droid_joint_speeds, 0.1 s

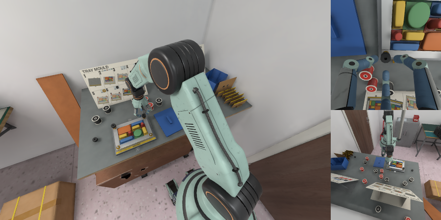R joints -14 34 92 -2 47 -45, 513 127 918, 0 0 -100, 50 87 0, 41, tips 0 -28 147, 25 15 146, -25 15 147. Torso joints 278. Base. Head -25 52. Camera 40 178 1521, 56 -26 -79, -42 -91 0

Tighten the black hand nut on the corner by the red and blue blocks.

[0.00, 0.00, 0.00, 0.00, 0.00, 0.00, 0.71, 0.000, 0.000, 0.000, 0.000, 0.000, 0.000, 0.000, 0.000, 0.000, 0.000, 0.000, 0.000, 0.00, 0.00, 0.00]
